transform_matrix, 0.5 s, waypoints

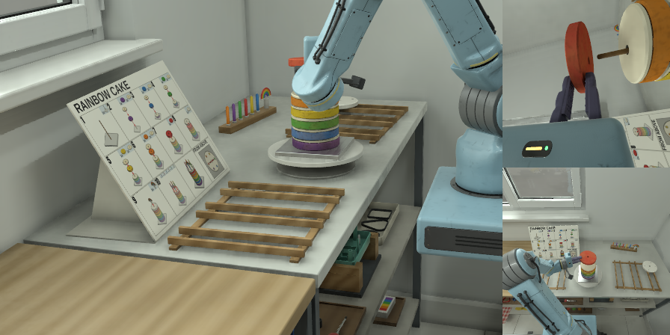R 445 -8 248, 32 -95 -1, 1 1 -100, 18. Base. Camera -19 1576 570, 35 -88 -31, -94 -35 -5
matrix: -0.947 0.009 0.322 0.445 -0.322 0.009 -0.947 -0.008 -0.011 -1.000 -0.006 0.248; gripper: 0.018
base: 0.000 0.000 0.000

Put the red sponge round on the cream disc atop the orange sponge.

matrix: -0.946 0.009 0.323 0.444 -0.323 -0.020 -0.946 -0.010 -0.002 -1.000 0.022 0.219
